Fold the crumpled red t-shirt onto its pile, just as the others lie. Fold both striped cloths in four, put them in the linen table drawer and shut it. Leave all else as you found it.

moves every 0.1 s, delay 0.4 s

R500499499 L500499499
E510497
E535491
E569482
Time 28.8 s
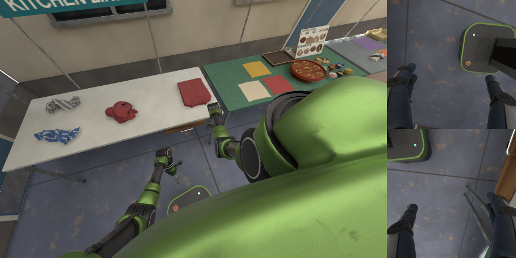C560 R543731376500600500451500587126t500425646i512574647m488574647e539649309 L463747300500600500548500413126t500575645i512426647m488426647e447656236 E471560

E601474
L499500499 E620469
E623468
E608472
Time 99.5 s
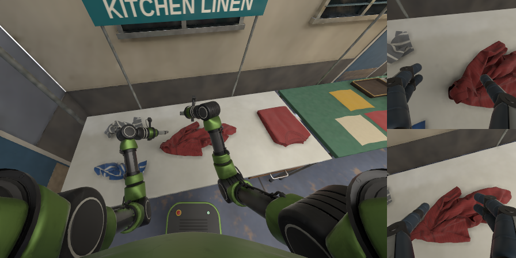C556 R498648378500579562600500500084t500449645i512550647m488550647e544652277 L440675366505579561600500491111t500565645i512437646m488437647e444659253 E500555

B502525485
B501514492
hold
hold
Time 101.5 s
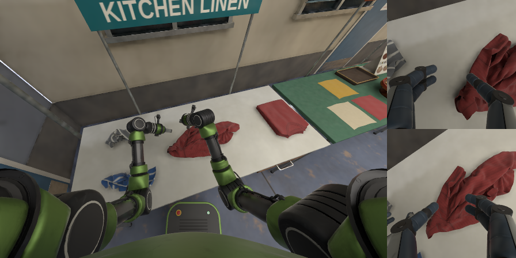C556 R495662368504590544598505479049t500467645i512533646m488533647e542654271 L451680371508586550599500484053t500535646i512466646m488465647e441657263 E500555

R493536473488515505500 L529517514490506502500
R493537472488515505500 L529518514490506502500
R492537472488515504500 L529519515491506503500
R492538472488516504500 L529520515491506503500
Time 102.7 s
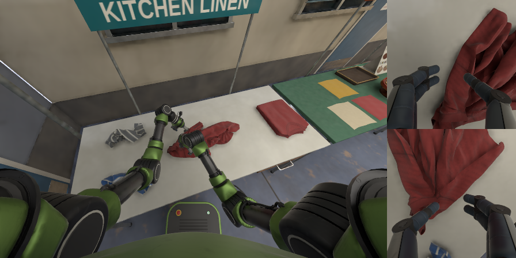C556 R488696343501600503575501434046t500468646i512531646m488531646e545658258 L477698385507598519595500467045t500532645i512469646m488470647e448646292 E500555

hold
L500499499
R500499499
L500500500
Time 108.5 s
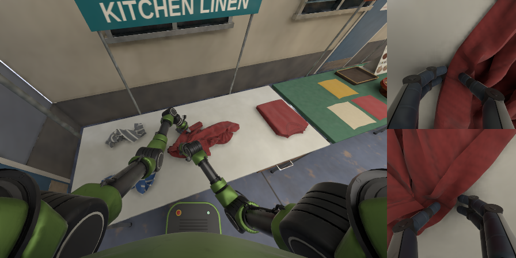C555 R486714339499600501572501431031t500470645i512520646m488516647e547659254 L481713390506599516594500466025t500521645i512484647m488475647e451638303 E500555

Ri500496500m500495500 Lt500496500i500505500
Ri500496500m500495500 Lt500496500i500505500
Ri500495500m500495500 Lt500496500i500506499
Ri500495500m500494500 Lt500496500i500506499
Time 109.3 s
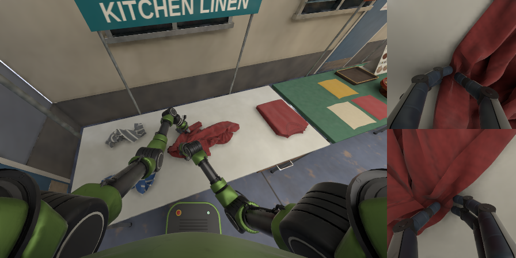C555 R486713339499600501572501431021t500470645i512510647m488505647e547659254 L481713390506598516594500466012t500513645i512494647m488474646e451638303 E500555

Rt500501500i500499499m500499499 Lt500471481i500525484m500523491
Rt500513497i500491495m500490495 Li500526484m500515493
Rt500525491i500483490m500482489 Lt500474483m500511495
Rt500532486i500478487m500478486 Li500526485
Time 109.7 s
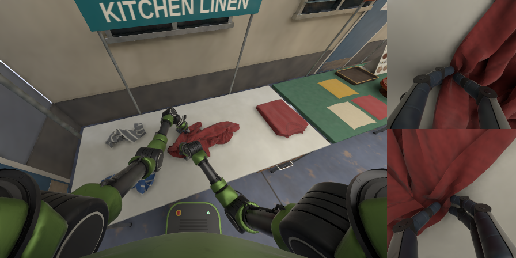C555 R486713339499600501572501431016t500470645i512505647m488500647e547659254 L481714389506598516594500466005t500510644i512497647m488478645e451638303 E500555

Ri500482490
hold
hold
hold
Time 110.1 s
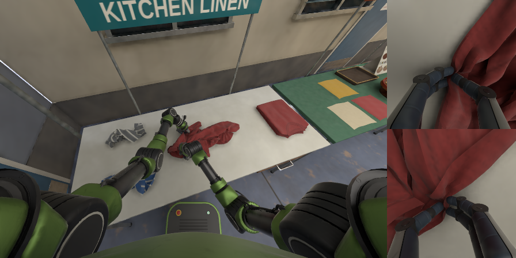C556 R486714338499600501572501431000t500480642i512496643m488493643e547659254 L481714389506598516594500466000t500506642i512496646m488490642e451638303 E500555

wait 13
R501500498 L500500498
R501498498 L500498498
R501495498 L500494498
R500491499 L500490498
R500486499t500524489 L500485498t500476486i500525487m500508497
R501482499 L498482497500499500500t500481490i500521490m500504499
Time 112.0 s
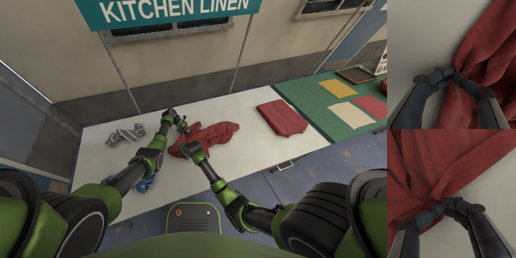C556 R487714338500600500572500431000t500481642i512494642m488492642e547659254 L481714389506598516594500466000t500506642i512496646m488490642e451638303 E500555

R503478500501500499500 L494479496501497500500t500487494i500516493m500499501
R506476501i500484490 L489477495501495500500t500489495i500515494m500498501
R509473502502500498500m500484489 L483474493502492500500
R513471503503500497500 L477471491502489500500
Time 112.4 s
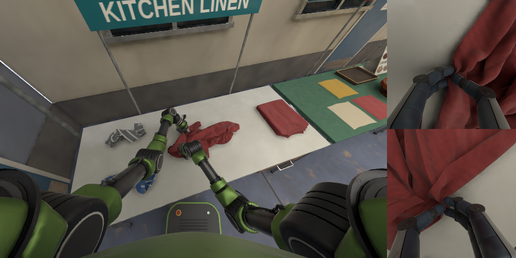C556 R487711338500600500572500431000t500482642i512494642m488492642e547659253 L481711389506598516594500466000t500506643i512496646m488490642e451639301 E500555

R515470503503500497500 L472470489503487500500t500488495m500501500
R517469504503500496500 L470469488503486499500
R517468504503500496500 L469469487503485499500t500485492i500518491m500504498
R517468504504500496500 L469468487503485499500t500481490i500521489m500507497
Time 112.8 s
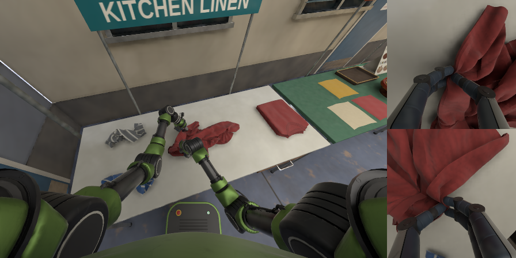C556 R488704338501600501572500431000t500482642i512494642m488492643e547659253 L477704387505598518596500471000t500507643i512496647m488488644e450642297 E500555

R517468504504500496500 L469468487503485500500t500479487i500524487m500509496
R517468504504500496500 L469468487503485500500t500476486i500526486m500510496
R517467505504500496500 L469467487503486500500t500479488i500524488m500507497
R517466505504500496500 L470467487503487500500t500484492i500520491m500503499
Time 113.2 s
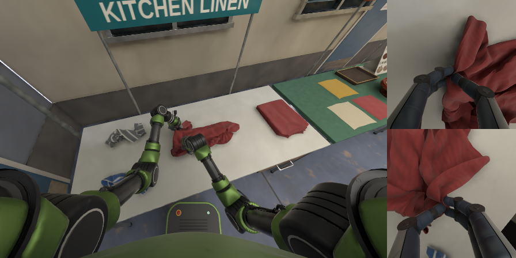C556 R494694340505600505572500431000t500482642i512494642m488492643e548659253 L468694384503598522599500486000t500506644i512495648m488488643e446647289 E500555

R516466506503500496500 L470466487503488501500t500488494i500517492m500500501
R516466507503500497500 L471466486503489501500i500517492
R515465507503500497500 L472465486503489501500t500487494m500501499
R516465507504500496500 L472465486504489501500
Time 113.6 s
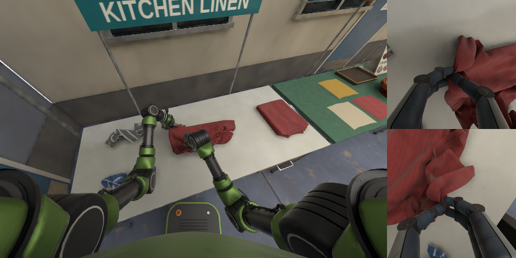C556 R499684342509599509572500431000t500482642i512494642m488493643e548659254 L458684380500597525600500502000t500506644i512495648m488490643e443651283 E500555

R516465507504500496500 L472465486504489501500m500502499
R515466507504500496500 L473466486503490501500
R514468506503500497500 L475468487503490501500
R512471506503500497500 L478471489503491501500
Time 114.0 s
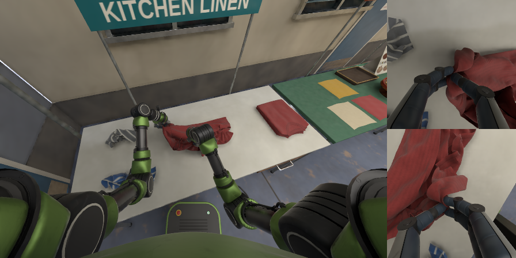C556 R504673344513598513572500431000t500482642i512494642m488493643e547658257 L449673377496596529599500514000t500506644i512495648m488488644e441652279 E500555

R510478505 L483478491502493501500
R507484503501500498500 L488484493
R505490501 L493490495
L497494497500499500500
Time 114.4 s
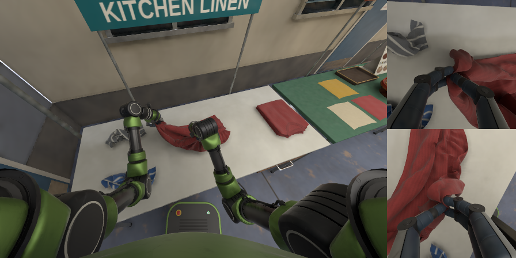C556 R509663347516597517572500431000t500482642i512494642m488493643e545657261 L440663373492595532597500525000t500506644i512495648m488488644e439653277 E500555

L499497498500499500500
hold
hold
hold
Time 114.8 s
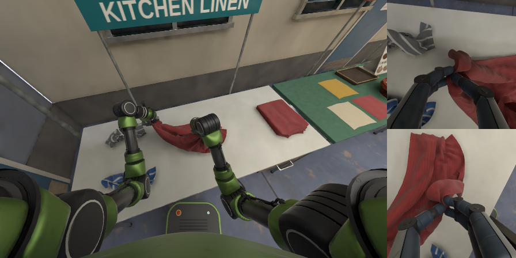C556 R511658348518597518572500431000t500482642i512494642m488493643e544657264 L436658371490594532595500530000t500506644i512495648m488488644e438653277 E500555

hold
hold
R500498499 L501497499
R500492499e500493500 L501492499e500493501
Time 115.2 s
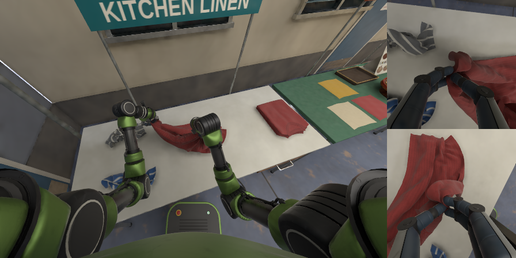C556 R511658348518597518572499431000t500482642i512494642m488493643e544656264 L436658371490594532595500531000t500506644i512495648m488488644e438653277 E500555

R500484499e500485500 L500484499e500484500
R500475499e500476500 L500475499e500476501
R501468498e499472502 L500468499e500471502
R501465498e499470503 L501465499e499470504
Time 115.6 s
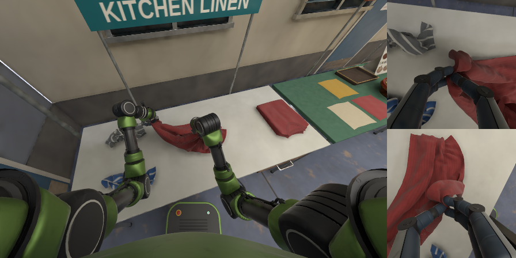C556 R511657348518597518572499431000t500482642i512494642m488493643e544656264 L436657371490594532595500531000t500506644i512495648m488488644e438653277 E500555

R501466499e499470502 L501466499e500470503
R500468499e499470502 L501467499e500470502
R500469499e500471501 L500469499e500470501
R500471499e500471500 L500470499e500471500
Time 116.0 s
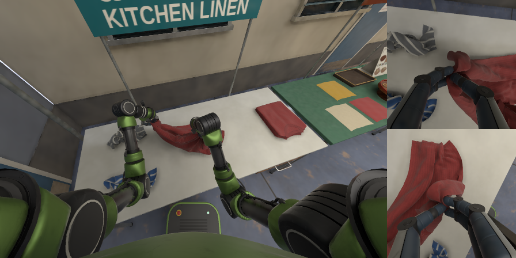C556 R511657348518597518572499431000t500482642i512494642m488493643e544658265 L436657371490594532595500531000t500506644i512495648m488488644e438654277 E500555

R501471499e500471500 L500471498e500471500
R501470499e500471500 L501470498e500471500
R501471499e500471500 L501471498e500471500
R501471499e500471500 L501471499e500471500
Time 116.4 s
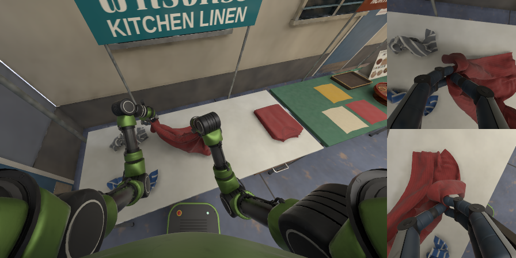C556 R511656348518597518572499431000t500482642i512494642m488493643e543657265 L436656371490594532595500531000t500506644i512495648m488488644e438654278 E500555

R501476499e501472497 L501476499e501472498
R501482499e502478497 L501482499e501478498
hold
hold
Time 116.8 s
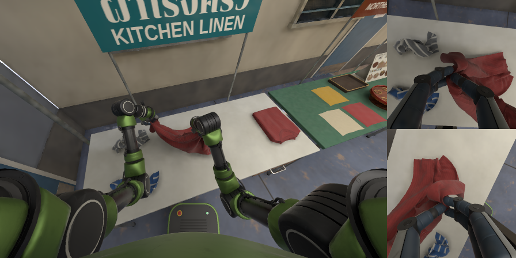C556 R511656348518597518572499431000t500482642i512494642m488493643e543657265 L436656371490594532595500531000t500506644i512495648m488488644e438654277 E500555

hold
R500499499
hold
hold
